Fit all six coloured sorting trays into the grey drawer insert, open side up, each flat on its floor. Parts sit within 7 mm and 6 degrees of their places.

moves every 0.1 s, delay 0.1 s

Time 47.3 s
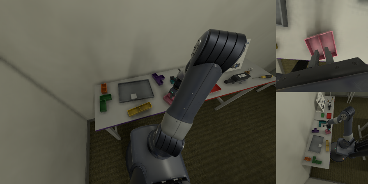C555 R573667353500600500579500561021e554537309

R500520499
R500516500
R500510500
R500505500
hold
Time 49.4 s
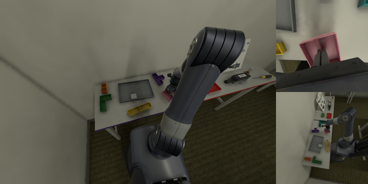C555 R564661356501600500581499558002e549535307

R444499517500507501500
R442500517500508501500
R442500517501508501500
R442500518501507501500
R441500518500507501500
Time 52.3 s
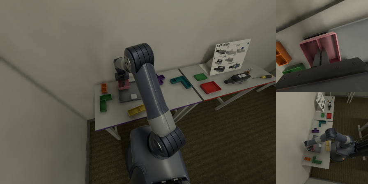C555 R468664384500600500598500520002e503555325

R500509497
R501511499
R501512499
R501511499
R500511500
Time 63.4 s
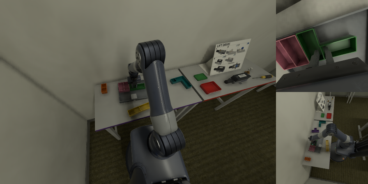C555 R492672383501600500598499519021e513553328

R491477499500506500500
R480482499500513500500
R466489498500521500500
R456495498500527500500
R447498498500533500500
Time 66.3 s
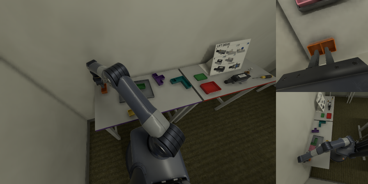C555 R421667379500600500524500403021e478577325

R501516499
R501513499
R501508499
R501503499
R501500499
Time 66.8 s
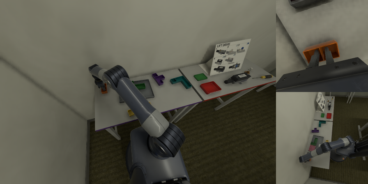C555 R421676379500600500524500403021e477581326

hold
R501499500500500500479
hold
hold
R501499499
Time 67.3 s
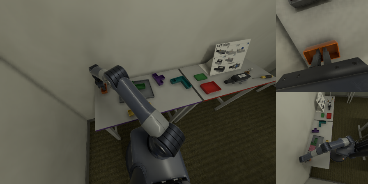C555 R421676379501600500524500403006e476581326

hold
hold
R501491499
R501482499
R501474500500500500500
R502471499500499500500
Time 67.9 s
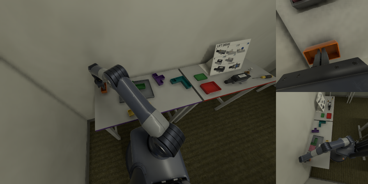C555 R421672379500600500524500403002e477579325

R508473496500494500500
R517477491500487500500
R526486487500479500500
R534493483500473500500
R540497480500467500500
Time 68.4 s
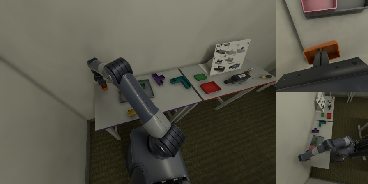C555 R428660376500600500543500410002e483567321

R544499477500463499500
R547500476500462499500
R547501476499462500500
R546502476499461500500
R545504477500462499500
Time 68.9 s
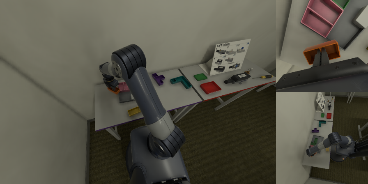C555 R452661364500600500590500457002e496549314

R540504479500466499500
R534504483499472500500
R525503488499480500500
R517502491500486500500
R509501495500492500500
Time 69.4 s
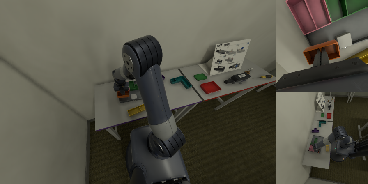C555 R471663355499600500599501513002e505542309

hold
R501499500
hold
hold
R501502499
R501506499501500500500
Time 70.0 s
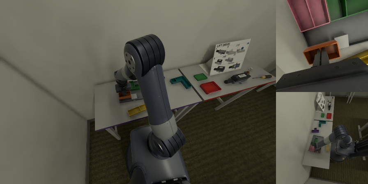C555 R473664354500600500598500520002e506541309

R500509499
R501511499
R501512500
R501512499
R501512498
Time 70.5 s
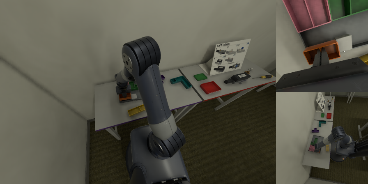C555 R473670354500600500598500520002e504543312

R501511498
R501508498
R502506498
hold
R501500499
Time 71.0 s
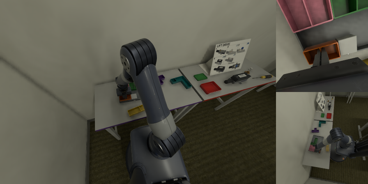C555 R473675353500600501598500520002e502546314

hold
hold
R501499499500500500519
hold
hold
hold
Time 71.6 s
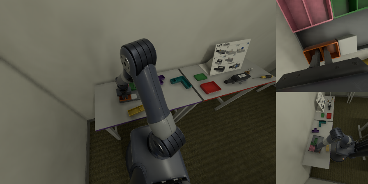C555 R473675353500600501598500520019e502546314

hold
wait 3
R501493500
R501486499
R501480499
R502477498
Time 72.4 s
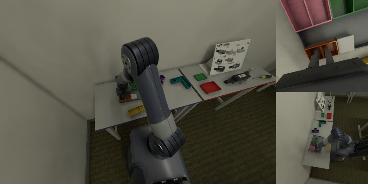C555 R473671353500600501598500520021e503544313

R508478494500499500500
R516482487500497500500
R525490480500495500500
R533497474500493500500
R540501468499492500500
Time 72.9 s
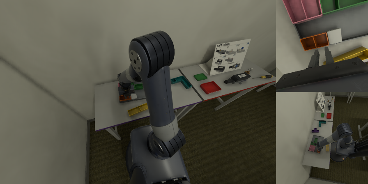C555 R482662346500600501597500525021e510537304

R543502465499491499500
R540503468500492499500
R533504473500494500500
R525503480499495500500
R517501487499497499500
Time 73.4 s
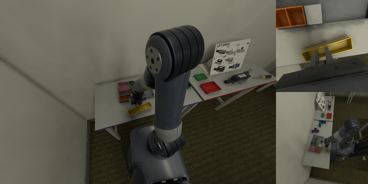C555 R502664330500600500592500539021e520531296

R509501493500498499500
hold
hold
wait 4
R500500501
hold
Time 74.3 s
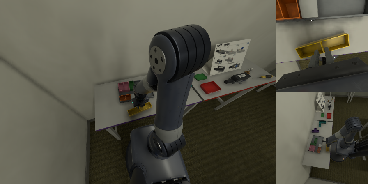C555 R505664328500600500591500541021e522530294

hold
hold
R501507500
R501514500
R501518500
R501519500
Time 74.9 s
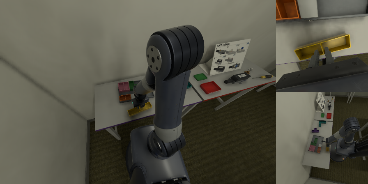C555 R505668328500600500591500541021e520532298

R501517499
R500513499
R500508500500500501500
R501504500
R501501500
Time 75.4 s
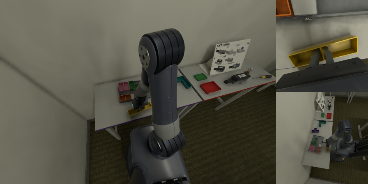C555 R505676328500600500591500541021e516536307

hold
R500500499500500500479
hold
hold
hold
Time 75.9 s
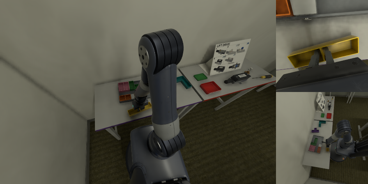C555 R505676328500600500591500541021e516537307

hold
hold
hold
hold
R501492500
R501483500
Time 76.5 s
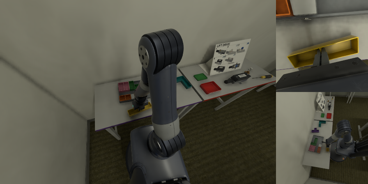C555 R505676328500600500591500541002e516537307

R501476500
R499472501
R495473509500501500500
R490478520500503500500
R485489532500505500500
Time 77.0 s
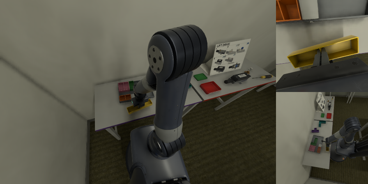C555 R504664330500600500591500541002e522530295

R480498541500507500500
R475503549500508500500
R472504554500508500500
R475505550500508500500
R479505541501507501500
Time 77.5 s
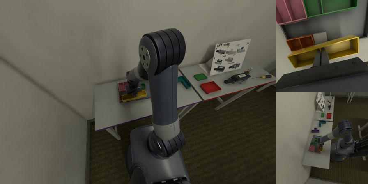C555 R491662353500600499596500528002e516537307

R485504529501504501500
R490502519501503500500
R495500510
hold
hold
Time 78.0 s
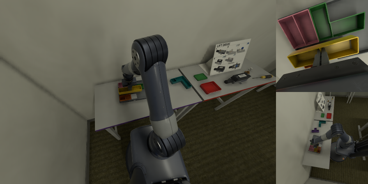C555 R483664368500600500598500520002e511544316

hold
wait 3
R502499499
hold
R501499499
hold
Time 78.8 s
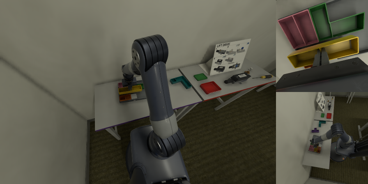C555 R484664368500600500598500520002e511544316

hold
R501501499
R500503499
R500505499
R501507500
R501508500
R501509499
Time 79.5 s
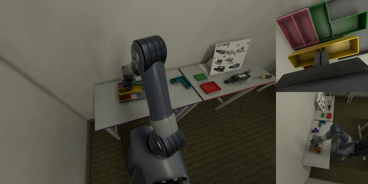C555 R483666368500600500598500520002e510545318

R501510499
R500510499
R500510499
R499509499
R499507499
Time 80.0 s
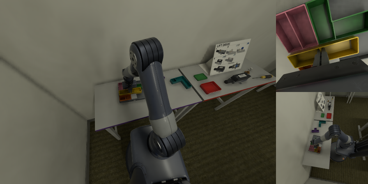C555 R483672368500600500598500520002e508548321

R500505499
R501503499
hold
hold
R501500499500500500519
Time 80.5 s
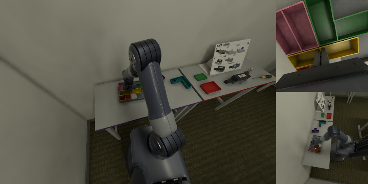C555 R483675368500600500598500520002e508549322

hold
hold
hold
hold
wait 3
R501493500
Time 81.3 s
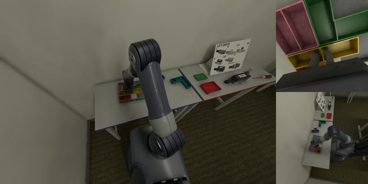C555 R483675368500600500598500520021e507549322

R501486499
R501480499
R502477500500501500500
R508478505500505500500
R517481512500509500500
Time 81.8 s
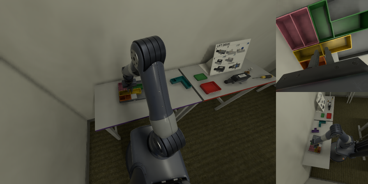C555 R483666368500600500598500519021e510545318

R527488519500515500500
R535494525500521500500
R542498530500525500500
R547499533500527500500
R548500534500528500500
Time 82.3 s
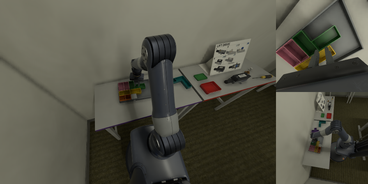C555 R501662381500600500598500483021e518545321

R548500535500528499500
R547500534500528499500
R548501534501528500500
R549502535501528500500
R546503534501528499500
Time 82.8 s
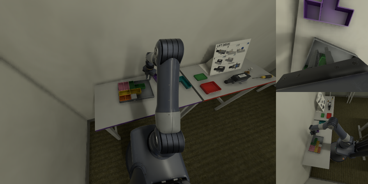C555 R527662401500600499575500434021e531553332

R541504530500525499500
R534503524500520500500
R526502518501515500500
R517501511501510500500
R508500505
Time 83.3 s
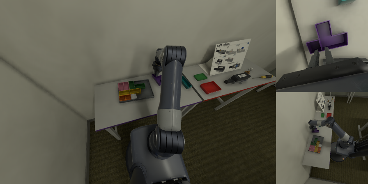C555 R545664415500600499544500410021e541564341

hold
R500499500501500499500
hold
R500499499500500500500
hold
R500501499
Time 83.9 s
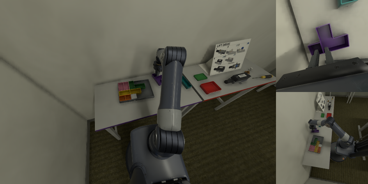C555 R547664416500600500542500409021e542566342

R500506499
R500513499500499500500
R500518499
R500519499
R501516499
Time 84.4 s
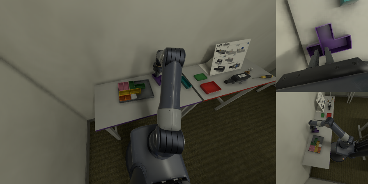C555 R547670416500600499543499410021e542568344

R501513499
R500508499
R500504499
hold
hold
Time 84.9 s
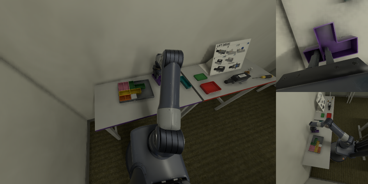C555 R547676416500600500543500410021e542571346

R500499499500500500479
hold
hold
hold
hold
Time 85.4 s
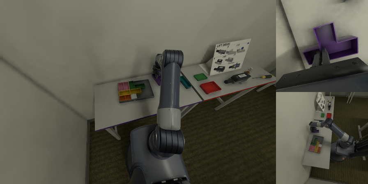C555 R547676416500600499543499410003e542571346

hold
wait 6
R500492499
R500483499
R500474499
R499470498500499500500
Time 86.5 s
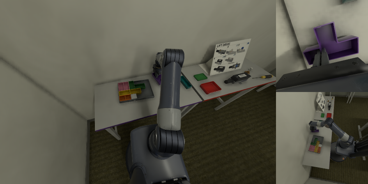C555 R547672416500600499543499410002e542570345

R495472491500495500500
R489478482500489500500
R482486473500482500500
R477494465500476500500
R471498457500471500500
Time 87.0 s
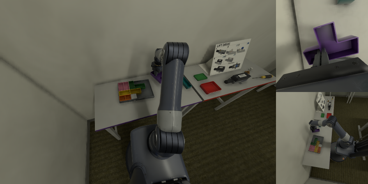C555 R541660407500600500561500421002e539558337

R469499453500468500500
R468500451499466500500
R467501450499466500500
R467503451500467500500
R468504451500467501500
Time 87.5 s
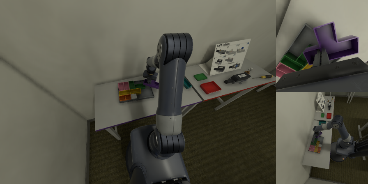C555 R523661381500600500596500471002e531544323

R472504457499471501500
R477504465499476500500
R483504474500482500500
R489502483500488500500
R495500491
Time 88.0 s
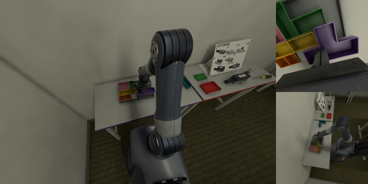C555 R511664362500600500598500517002e525538313

R499500497500499501500
hold
R501499500500500500500
hold
hold
